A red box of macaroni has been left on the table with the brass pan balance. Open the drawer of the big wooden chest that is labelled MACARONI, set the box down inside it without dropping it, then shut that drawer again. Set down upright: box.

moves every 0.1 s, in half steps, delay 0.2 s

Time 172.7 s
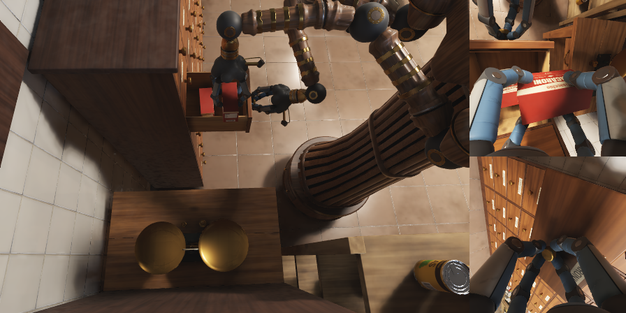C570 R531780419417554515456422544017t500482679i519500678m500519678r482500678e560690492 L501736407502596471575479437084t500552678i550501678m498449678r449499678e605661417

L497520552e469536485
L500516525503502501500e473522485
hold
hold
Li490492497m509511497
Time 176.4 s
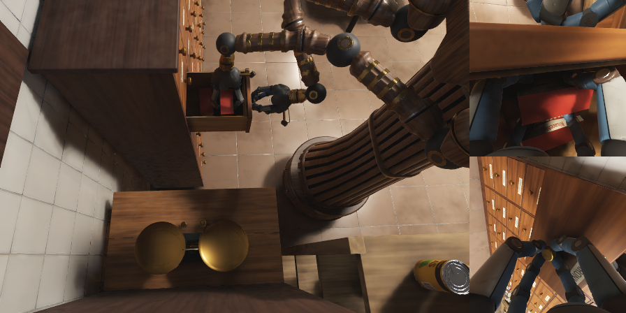C570 R531780419417554515456422544017t500482679i519500678m500519678r482500678e560690492 L500780420502596471574479436084t500552678i550501678m499449678r449499678e599688417

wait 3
L503498498t500496499i495496499m504506499r506504499
Lt500500499i499500500m500501500r501500500
Lt500501500i501500500m500499500r499500500
L503498496t500501500i502499500m501498500r498501500
Lt500502500i502498500m501497500r498501500
Lt500502500i503498500m501497500r497501500
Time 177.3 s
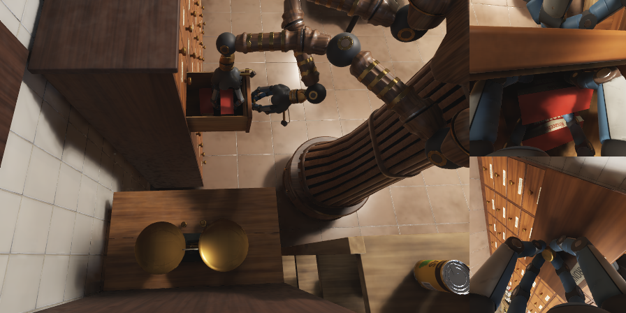C570 R531780419418554515456422544017t500482678i519500678m500519678r482500678e560690492 L500780420502596471574480436087t500554678i552503678m498447678r447498678e599688417

Lt500504500i504499500m501496500r496501500
Li504499500m501496500r496501500
Lt500502500i502500500
Lt500499500r497500500
L503490498i499500500
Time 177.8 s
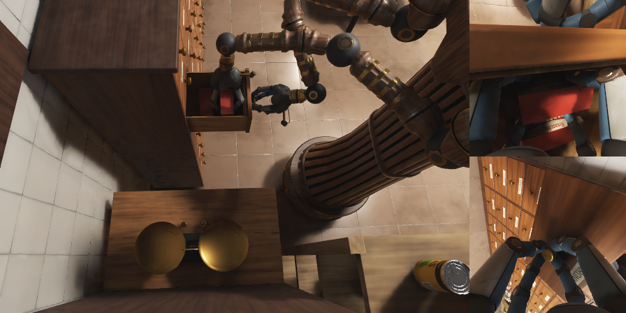C570 R531780419418554515456422544017t500482678i519500678m500519678r482500678e560690492 L499780420502596471574479436096t500558678i557501678m499442678r443500678e599688417

L503478498m500501500r499500499
L503462498r501500500
L503444498
L503424498i501500500m499500500e491466491
L503406498t500501500i502500500m500499500r499500500e491454489
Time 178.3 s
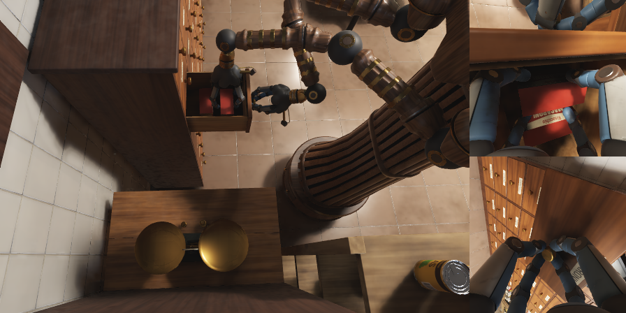C570 R531780419418555515456422544017t500482678i519500678m500519678r482500678e560690492 L499773420501596471574480436095t500557678i556501678m500443678r442500678e600685417

L504396495e493450488
Ri474497484m497475485r528497482 L506394490t500502501i502499501m501498501e493454488
R497496499 L508400473e499454489
R486498499 L512414448e505452493
R466498496 L516434422e510456497
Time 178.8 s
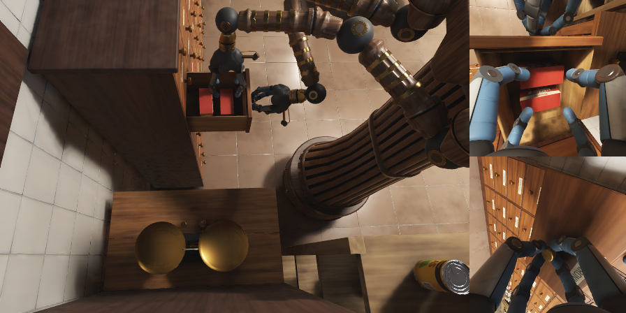C570 R531780419418555515456422544017t500482679i518499678m499518678r482499678e560690492 L500744416501596472574480436099t500559679i559500679m500441679r441500678e602669417

R440498495 L518460405e511462499
R416498494t501522487i476499485m498478487 L516484397e510470497
R399498495 L516494393e504478495
R387498494 L518494392e502480495
R384498493 L520496393e499496498
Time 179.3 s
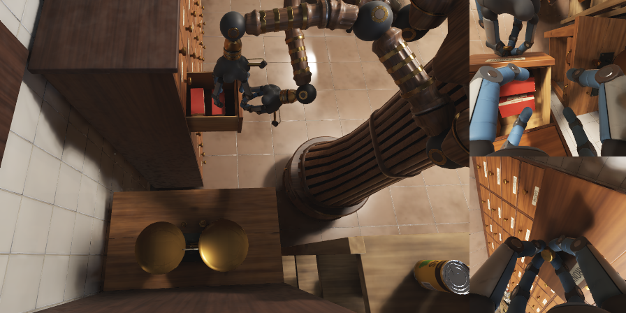C570 R513780418418555516456421544016t500482679i518498678m499518678r482498678e561686493 L505736390501596472574480436099t500559679i559500679m500441679r441500678e608657417

R384498493 L521494397e497510502
R384498493 L520496404e491506496
R386498492 L515494421e488496491
R389498493 L513498440e488498491
R399498495 L507498464e489502492
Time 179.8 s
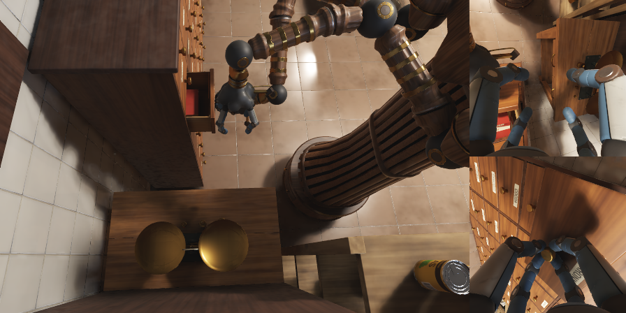C570 R483780416418555516456421544016t500482679i518499678m499518678r482499678e559684490 L510735366501596472574480436099t500559679i559500679m500441679r441500678e608654417

R415498495
R435498495 L503498496
R456498495
R473498497
R484498495m499478487r528498481
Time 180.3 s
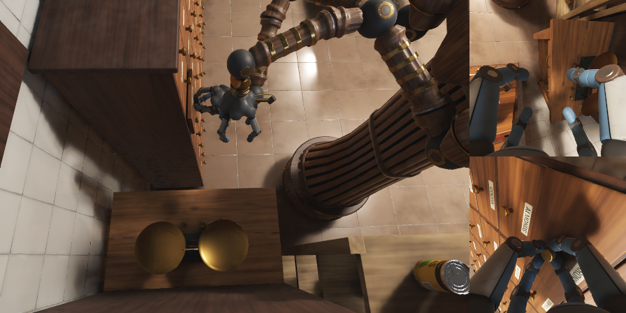C570 R466780416418555516456422544016t500482679i518498678m499518678r482499678e558685485 L510735363502596471574480436099t500559679i559500679m500441679r441500678e608653416

R489498497
R489498497
R489498497
R489498497
R489498497
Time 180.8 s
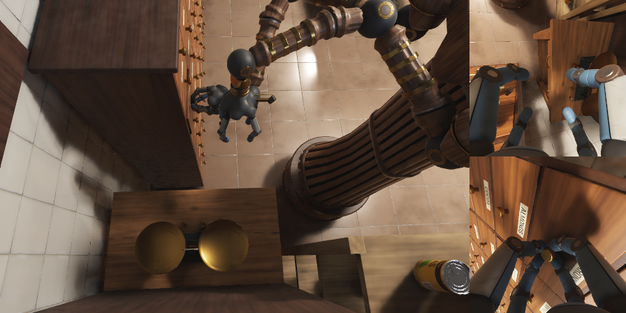C570 R464780416418554516456422544016t500482679i518498678m499518678r482498678e558685485 L510735363502596471574479436099t500559679i559500679m500441679r441500678e608654416

R489498497
R489498497
R489498497
R491498496t500522486i477499486m500479488r529499481
hold
